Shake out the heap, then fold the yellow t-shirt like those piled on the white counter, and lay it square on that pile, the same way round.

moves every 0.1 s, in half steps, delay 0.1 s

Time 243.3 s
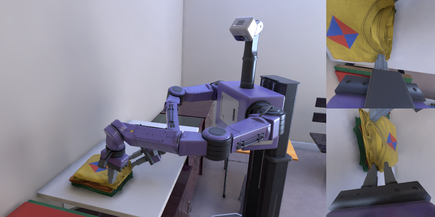C517 R465635484413549502451413511022e519581562 L452638453483598513586521454000e544586428

R500486500
R502488500498500494500
R508492498498500494500
R512496498498500494500
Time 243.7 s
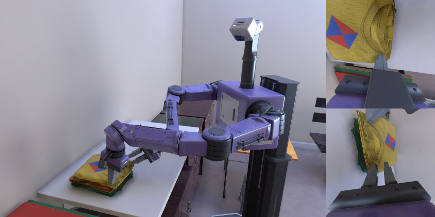C517 R465633484414551502449415512022e518580563 L452638453483598513586521454000e544586428

R516498497498500494500 L500498500
R518498497498500494503 L500496500
R518498495498500494500 L500490500
R520498497500500494500 L500484500
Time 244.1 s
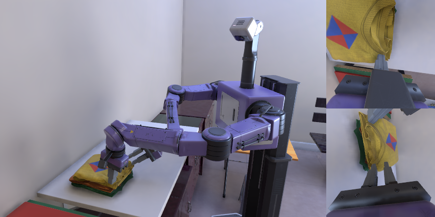C517 R467633483416554501446417513025e518580563 L452638453483598513586521454000e544586428

R520496497500500494500 L502476500502500502500
R520492497498500492500 L502468498
R520490497498500492500 L504464496504500506500
R520486499498500492500 L506464494506500510500
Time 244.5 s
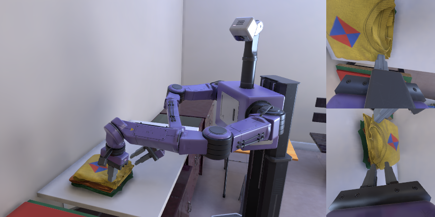C517 R470632483418557501443419513025e518579564 L452634453482597513586522454000e544584427

R522484501498500492500 L510464492507500516500
R522480501498500492500 L516464489509500516500e538504453
R524478501498502492500 L522462487509500516500
R524478501498500492500 L527464483509500516500
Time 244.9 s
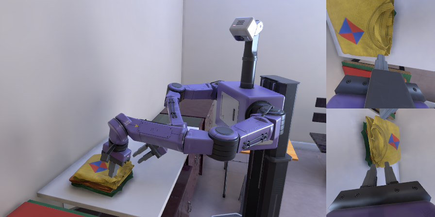C517 R474629483421561500440421514025e518577565 L454628451475595517584530455000e550583420

R518482501 L520472487
hold
L504494498502500502500
hold
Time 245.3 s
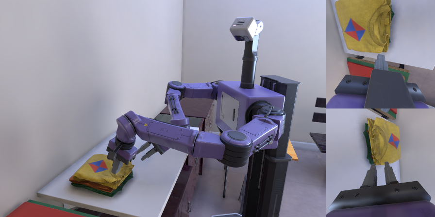C517 R477627483423563500437423514025e518575565 L457624449469593520582537456000e554583415

hold
hold
R512490506500498498504 L512490494502500502510
R524480513500498496510 L522480489502500502517
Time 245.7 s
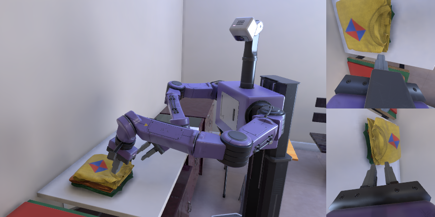C517 R476627483423563500437423514026e518575565 L457624449469593521582537456000e555583415

R533472521498496494500 L531472485502500504500
R539468521498494494505 L535468483502500504509
R539468523498494492500 L535468483502500504500
R539468523500494492505 L533468483502500504508
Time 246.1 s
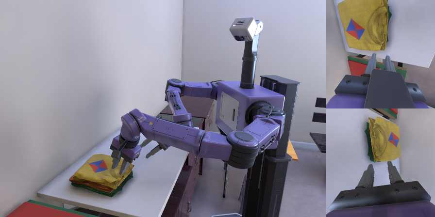C517 R482623486424565497435425513040e517571570 L462620447466592522581540457026e560582410

R537468523500494492500 L533470483502500504500
R537468523500494492505 L533470481504500504509
R537468523498494494500e495488534 L535468481504500504500
R537468523498494494505e497484532 L535468481504500504508
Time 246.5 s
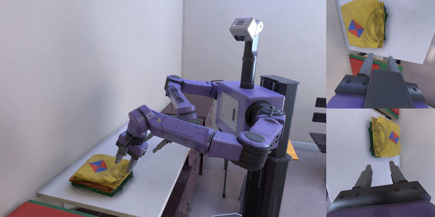C517 R487618489427569495431428511050e516567575 L467615444464591523580542458043e566581406

R539468523498494494500e497486530 L535468483502500504500
R539468523500494492505 L533468483502500504509
R539468523500494492500 L533468483502500504500
R535470521500494492500 L533470483502500504500e535504483
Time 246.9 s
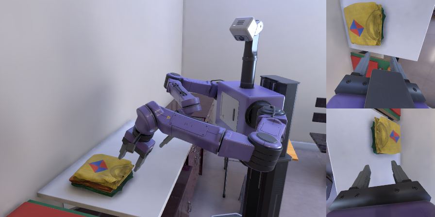C517 R494612493430571491428431509060e516565580 L472610441462589524579545458060e572579403

R525478515 L524480487502500504500e524504489
hold
hold
L500498500
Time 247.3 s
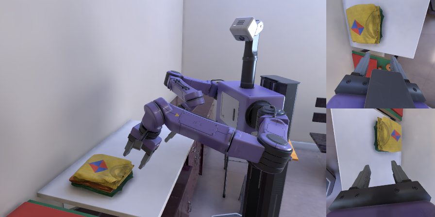C517 R498609495432573490426433507060e516563582 L476607439460588525578547459060e575580401

hold
hold
hold
L500500500
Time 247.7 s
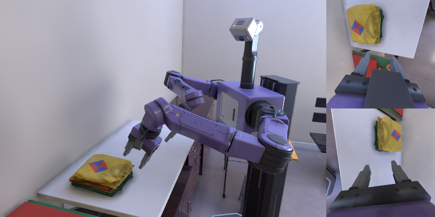C517 R498609495433573490426433507060e516563582 L476607439460588525578547459060e575580401

hold
hold
hold
hold
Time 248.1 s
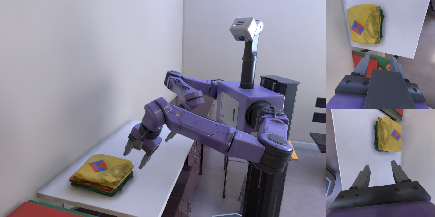C517 R498609495433573490426433507060e516563582 L476607439460588525578547459060e575580401

hold
hold
hold
hold
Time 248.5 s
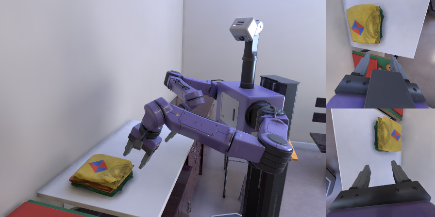C517 R498609495433573490426433507060e516563582 L476607439460588525578547459060e575580401

done
